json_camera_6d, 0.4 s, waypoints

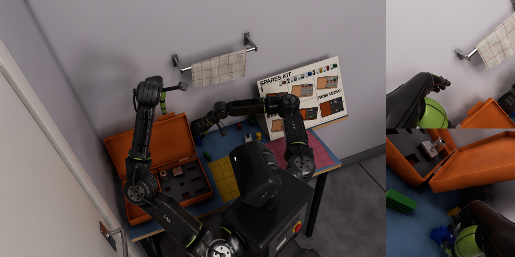R 26 49 1545, -2 48 88, -96 25 -15, 7, tips 16 31 124, 16 61 125, 6 44 72, -10 40 64, -21 39 57. L -113 -112 1118, 10 43 90, 17 88 -44, 96, tips 15 12 123, 21 -106 124, 4 -106 125, -13 -107 122, -28 -104 102. Base. Camera 1152, -15 -70 -69
{"right": {"position": [0.026, 0.049, 1.545], "rotation": [0.290, 0.843, -0.452, -0.957, 0.247, -0.153], "gripper": 0.007, "thumb": [0.016, 0.031, 0.124], "index": [0.016, 0.061, 0.125], "middle": [0.006, 0.044, 0.072], "ring": [-0.010, 0.040, 0.064], "little": [-0.021, 0.039, 0.057]}, "left": {"position": [-0.113, -0.112, 1.118], "rotation": [0.980, -0.200, -0.011, 0.174, 0.880, -0.441], "gripper": 0.096, "thumb": [0.015, 0.012, 0.123], "index": [0.021, -0.106, 0.124], "middle": [0.004, -0.106, 0.125], "ring": [-0.013, -0.107, 0.122], "little": [-0.028, -0.104, 0.102]}, "base": [0.000, 0.000, 0.000]}

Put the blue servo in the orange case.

{"right": {"position": [0.026, 0.046, 1.541], "rotation": [0.294, 0.842, -0.452, -0.956, 0.255, -0.145], "gripper": 0.000, "thumb": [0.017, 0.045, 0.120], "index": [0.018, 0.049, 0.121], "middle": [0.007, 0.044, 0.068], "ring": [-0.010, 0.040, 0.060], "little": [-0.021, 0.040, 0.054]}, "left": {"position": [-0.112, -0.112, 1.118], "rotation": [0.979, -0.204, -0.003, 0.182, 0.878, -0.442], "gripper": 0.096, "thumb": [0.015, 0.012, 0.123], "index": [0.021, -0.106, 0.124], "middle": [0.004, -0.106, 0.125], "ring": [-0.013, -0.107, 0.122], "little": [-0.028, -0.104, 0.102]}, "base": [0.000, 0.000, 0.000]}
